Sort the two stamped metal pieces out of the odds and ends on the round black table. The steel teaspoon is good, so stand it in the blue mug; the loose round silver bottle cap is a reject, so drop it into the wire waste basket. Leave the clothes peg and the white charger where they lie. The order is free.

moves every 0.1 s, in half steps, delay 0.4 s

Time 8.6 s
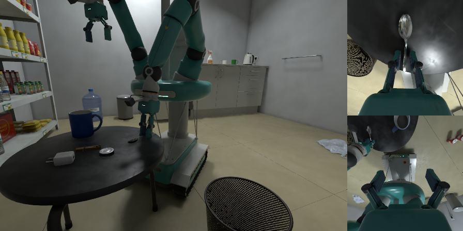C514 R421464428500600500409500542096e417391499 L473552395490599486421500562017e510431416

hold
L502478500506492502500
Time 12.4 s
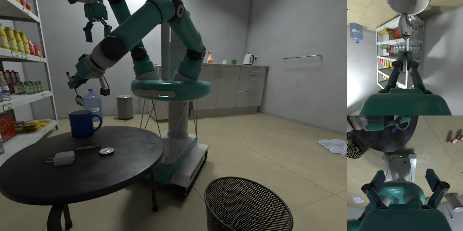C514 R421464428500600500409500542096e417391499 L405506401420549535460500408006e496436420

L502518500
L506542498
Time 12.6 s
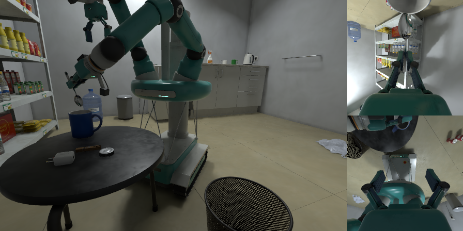C514 R421464428500600500409500542096e417391499 L405506401420549534461501408006e496436420

L508564498
L510578498
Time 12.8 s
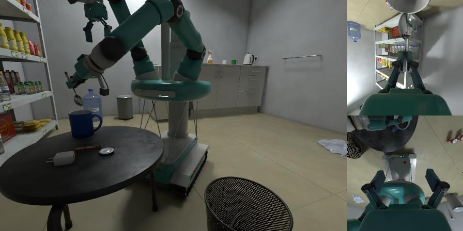C514 R421464428500600500409500542096e417391499 L405506401419549534461500408006e496436420

L510580498
L508570498
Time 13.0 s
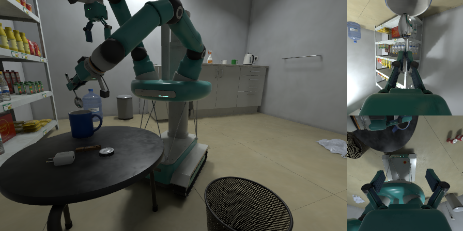C514 R421464428500600500409500542096e417391499 L405509401420549534461500408006e495437420

L506546500
L504522500498500500515
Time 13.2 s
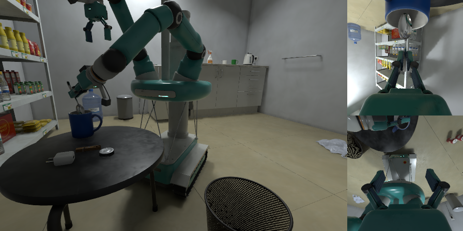C514 R421464428500600500409500542096e417391499 L406517400420549534461500408006e495442418

hold
L500500500
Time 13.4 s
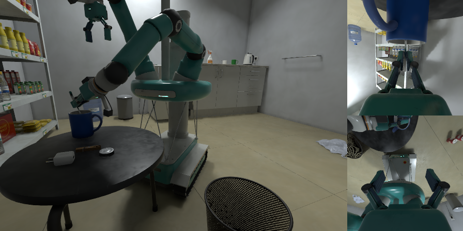C514 R421464428500600500409500542096e417391499 L407526400420548534461500408006e494449417

hold
hold
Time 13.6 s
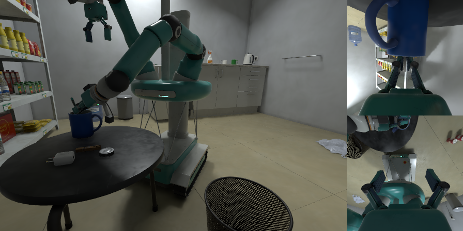C514 R421464428500600500409500542096e417391499 L408531400419548534461500408006e494454416

hold
hold
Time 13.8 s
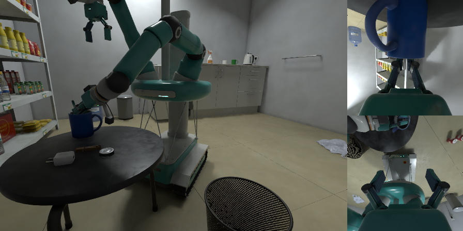C514 R421464428500600500409500542096e417391499 L408531400419549534461500408014e494455416

hold
L518476494
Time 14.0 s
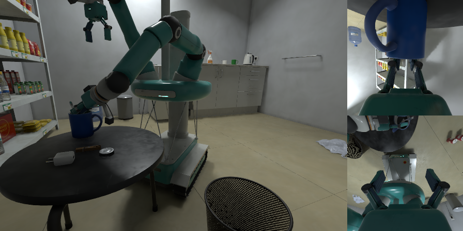C514 R421464428500600500409500542096e417391499 L408531400419549534461500408021e494455416

L536454484
L556444470500496494500
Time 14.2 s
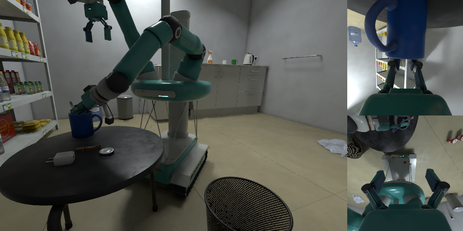C514 R421464428500600500409500542096e417391499 L408531400419549534461500408022e494455416

L566450458498492484500
L562474450496486476500
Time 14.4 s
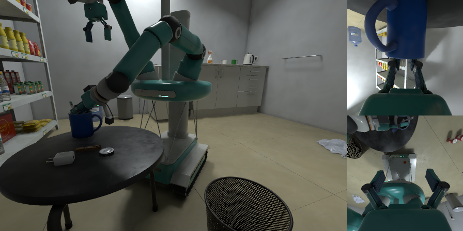C514 R421464428500600500409500542096e417391499 L408531400420549534461500408022e494455416

L552500448496482470540
L546516448496482468540
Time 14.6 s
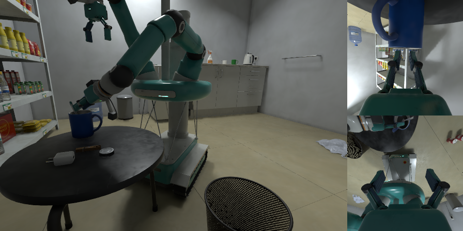C514 R421464428500600500409500542096e417391499 L413525397420549533461500408022e497450415

L546518448496480468540
L546520450496480468540
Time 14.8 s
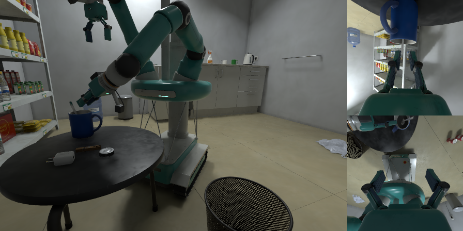C514 R421464428500600500409500542096e417391499 L420521392422555529466501406022e502443415

L544522450494480466534
L544526452494480466500
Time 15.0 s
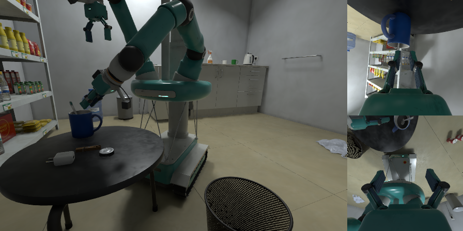C514 R421464428500600500409500542096e417391499 L426522386427564523473504404022e505440415

L542530454494482468500
L542536456494482468500
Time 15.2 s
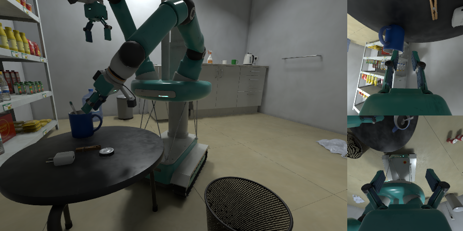C514 R421464428500600500409500542096e417391499 L431525381434573517480506402038e506439415

L540542458496480466500
L534548462496482468500
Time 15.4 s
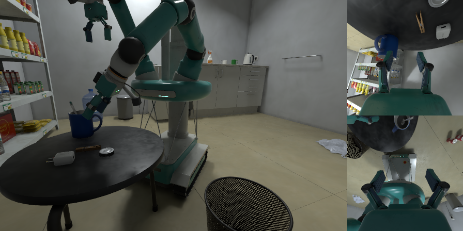C514 R421464428500600500409500542096e417391499 L436528375442581511488506401065e506439415

L528554470496484472500
L520550480496488480500
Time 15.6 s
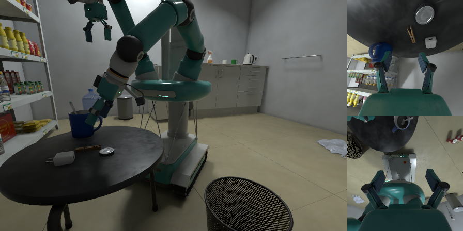C514 R421464428500600500409500542096e417391499 L440531370452587506496505400066e506440414

L512540490496492486500
L506522496498496492500
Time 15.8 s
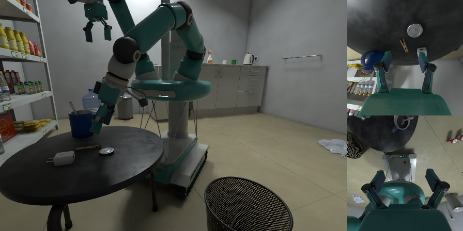C514 R421464428500600500409500542096e417391499 L445536365462593502504503400066e504444414

hold
L500498502
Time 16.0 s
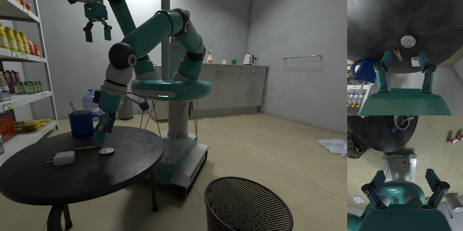C514 R421464428500600500409500542096e417391499 L447542362471596499510502400066e502450414

hold
hold
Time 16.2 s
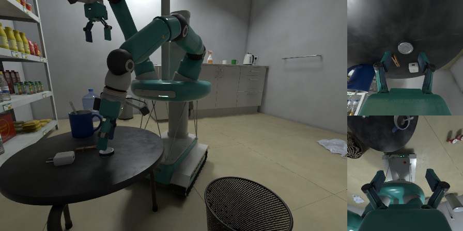C514 R421464428500600500409500542096e417391499 L449546361475597497512500401066e500454413

hold
L500510498
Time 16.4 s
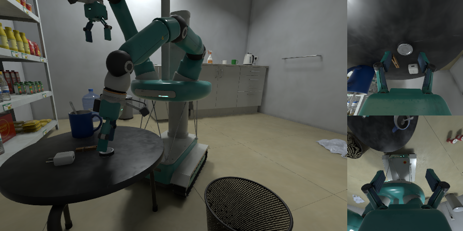C514 R421464428500600500409500542096e417391499 L449547361476597497512500401066e499455414

L500524494
L500526496
L500516500
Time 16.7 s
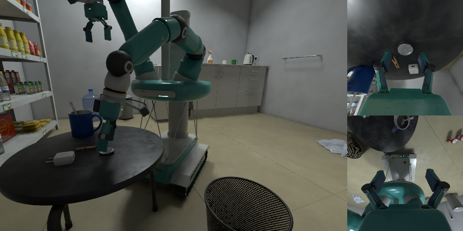C514 R421464428500600500409500542096e417391499 L449547361476597497512500401066e499455414

L500506502
hold
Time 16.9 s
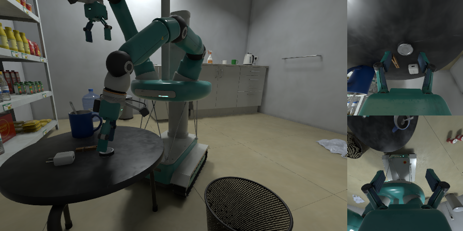C514 R421464428500600500409500542096e417391499 L448548361476597497512500401066e499456414

hold
L500496500500500500460
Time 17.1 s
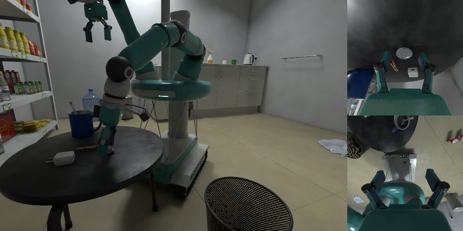C514 R421464428500600500409500542096e417391499 L448551360476597497512500401066e499460413

L500496500500500500460
L500498500500500500460
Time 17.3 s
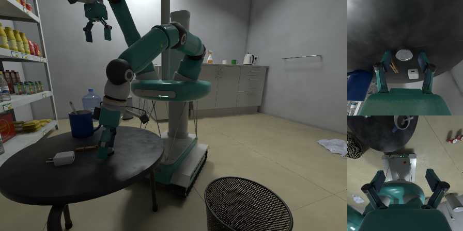C514 R421464428500600500409500542096e417391499 L448552360476597497512500401066e499461414

hold
hold
hold
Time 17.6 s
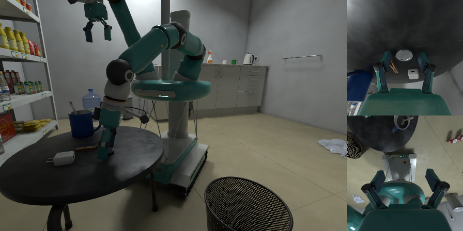C514 R421464428500600500409500542096e417391499 L448552360476597497512500401066e498461413

hold
L502496502500500500460
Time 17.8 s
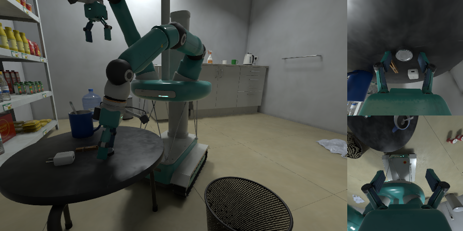C514 R421464428500600500409500542096e417391499 L448552360476597497512500401066e498461414

L502496502500500500460
L500496500500500500490
